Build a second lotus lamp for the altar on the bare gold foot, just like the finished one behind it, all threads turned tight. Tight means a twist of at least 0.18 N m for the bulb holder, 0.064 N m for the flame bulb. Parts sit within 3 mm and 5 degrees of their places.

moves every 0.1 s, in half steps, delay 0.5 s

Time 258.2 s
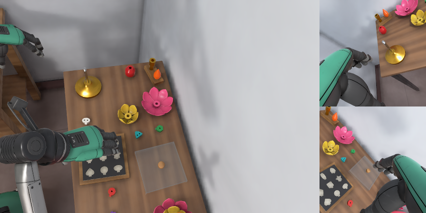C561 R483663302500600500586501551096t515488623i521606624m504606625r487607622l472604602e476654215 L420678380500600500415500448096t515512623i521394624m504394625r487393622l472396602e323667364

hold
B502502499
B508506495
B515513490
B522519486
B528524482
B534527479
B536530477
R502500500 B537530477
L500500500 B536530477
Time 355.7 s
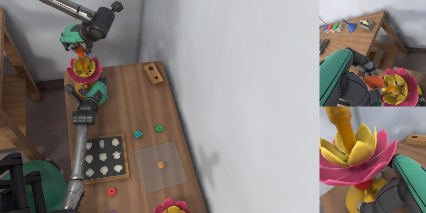C561 R465730390455566560573489567056t519510625i524580625m507582625r490541561l478540556e466703260 L464679394499600499588501452022t515474624i524437625m506436625r490457556l478458551e406616393

L502502498500606500500
L502504498500608500500
Rt497502500i500501500r500500501 L502504498500608500500e425532549
Rm499499500l501500501 L502504498500608500500e417564561
Rt497501500r500500502 L500504498498608498500e411584561
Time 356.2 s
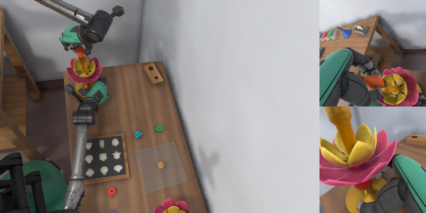C561 R465730390455566560573489567056t519510625i524580625m507582625r490541561l478540556e466703260 L464680394498600499570501428022t515473624i524437625m506435625r490457556l478458551e403614394

L500502498498608500500e406594554
Rl500500501 L500502500500608500500
Ri500501500r500500501 L500504500500608498500
L498504500500608498500
L498504500500608500500
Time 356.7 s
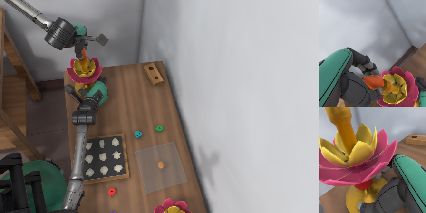C561 R465730390455566560573489567057t519510624i524581625m508583625r490541562l479540556e466703260 L464680393499600501480501402022t514473624i524436625m506435625r490457556l478458551e384625406

Rt497503500i500499500m499498501 L498504500498608500500
Rt497504500r500500499l500500499 L498502502498608500500
Rr500500498 L498504502498608498500
Rl500500498 L500504502498608498500
Rt496503500 L499502504498608500500e538474502
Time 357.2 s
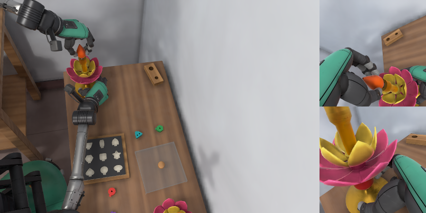C561 R465730390455566560573489568057t519510624i524582625m508583624r490541564l479540557e466703260 L464680393500600502408501462022t514473624i524437625m506435625r490457556l478458551e362645412

Rt496502500l501500500 L499502504498608500500
Rt496501500i500501500m499499500r500500501 L501502504498608500500
Rl500500501 L501502504498608500500e590458496
Rr500500502l500500501 L502502502500608500500
Rl500500501 L504502503500600502500t500492499i499505499m500505499
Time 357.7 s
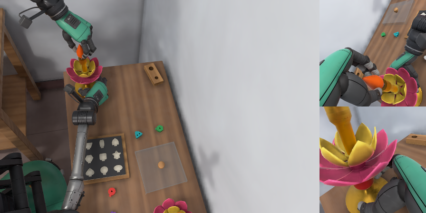C561 R465730390455566560573489567056t519510624i524581625m508583625r490541562l478540556e465703260 L464680393502600501416501555022t514473624i524437625m506435625r490457556l478458551e362646412

Rt497503500i500499500m498498500r499500500 L504500501499564504500t500497500i500502500m500502500
Rt497504500r500500499l500500499 L504498501501518504500t500501500i500499500m500499500
Ri500498500m498497500r500500498 L504500503504458503500m500498500e467500505
Rr500501498l500500498 L502500502502412500500t499501499i500498499m500497499
L500500502500390500500t499502500i500498500m500497500
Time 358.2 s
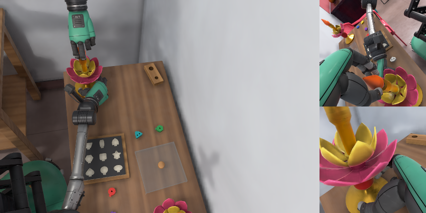C561 R465730390455566560573489568057t519510625i524582625m508583625r490541563l479540557e466703260 L463680394503600499496501600022t515474624i524437625m506436625r490457556l478458551e384638411

Rt497503500i500501500m499498501 L500500502500386500500t500506500i500493500m500493500r500501501l500501501
Rt497502500l501500500 L500500502500384500500t500505500i500492500r500500503
Rt496501500r500499501l501500501 L500500500500384498500t500502500i500495500r500501505l501502505
Ri500501500m499499500 L502500500500388498500r500503505l501501503
Rr500499502l500500502 L502498500500390498500r500502505l501501506
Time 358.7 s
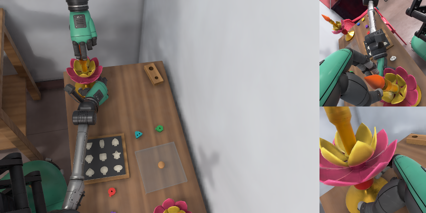C561 R465730390454566560573489568056t519511625i524580625m507583625r490541561l478540555e466703260 L464680394500600500456500590028t515476624i524434625m506433625r490457556l478458551e375640412

L502498500500390498500r500500503
Rt497503500i500499500m499498500 L502500500500390498500r500499503l500501504
Rt497505500m499497500r500501499l500500499 L502500500502388498500r500500502e542456501
Rr500501498l500500498 L504498503502386500500
Rr500501497 L504498503502386500500r500501501
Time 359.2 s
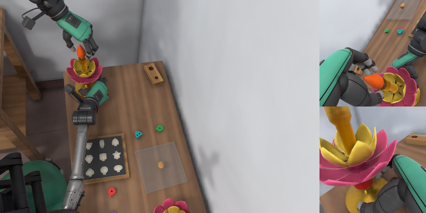C561 R465730390455566560573489567057t519510625i524581625m508583625r490541562l479540556e466703260 L464680394499600499400499509038t515480624i524427626m506427625r490460562l479460555e359648412

Rt496503499m498497500 L502500502502386502500e600426482
Rm498498500r500500499 L502500502502384502500e606422469
Rt496502500i500501500r500500501 L502500502502384502500i500502500m500502500
Rt496501500l501500501 L502500502502384502500t500496501i500506500m500505500e598456461
Rr500499502 L502500500502386502500e588460456
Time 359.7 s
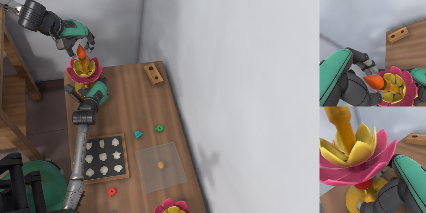C561 R465730390454566559573489568056t519511625i524580625m508583625r490541561l478540556e466703260 L464680393501600498440499420038t515480624i524427626m506427625r490460565l478461559e371638411

Rm499499501l501500502 L500500500502386502500t500496500i500506500m500505500e574462453
Rt497502500m499498501l500500501 L500500502500388502500t500494500i500506500m500505500e562470457
L500498502500422502500t500494500i500503500m500505500
L502498500500468502500i499500500m500499500
Lt501497499i499504499m500503499
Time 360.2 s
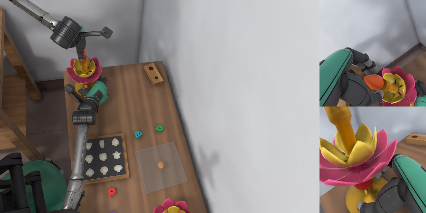C561 R465730390454566560573489568057t519510624i524581625m507583624r490541562l479540556e466703260 L464680393501600499539498408031t515477625i524432626m506431625r490460566l478461559e396623403

Lt501493498i499507498m500506498r500499498l501499498
Lt501489497i499510498m500508497r500500497
L500500500500500500500t501489497r500500497l501499497
L500500500500518500500i499508498r500500497
L502500500500562500500r500500497l500500498
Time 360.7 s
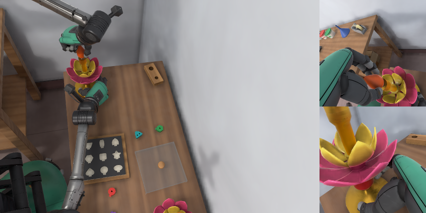C561 R465730390455566560573489567057t519510624i524581625m508582625r490540563l479539557e465703260 L464680393501600500582499443024t515473625i524434626m506433626r490460566l478461559e405619397

L500500500498602500500t500489497r500500497l500500498e446494520
L500500500498620500500r500500497l500500498
L500500500500622500500
L500500498500622500500r500499497l500499498
L498500498500622500500e399582550
L498500500500622498500
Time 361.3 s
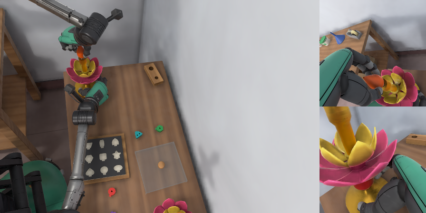C561 R465730390455566560573489567057t519510624i524581625m508582625r490540563l479539557e466703260 L464680393501600499562499422022t515472624i525436626m506434625r490460561l479460556e399619399

L498500502500622498500r499499499l500499498
L498500502500620498500
L498500502500616498500
L498500502500614498500t501489497r500498499
L499500504498612500500
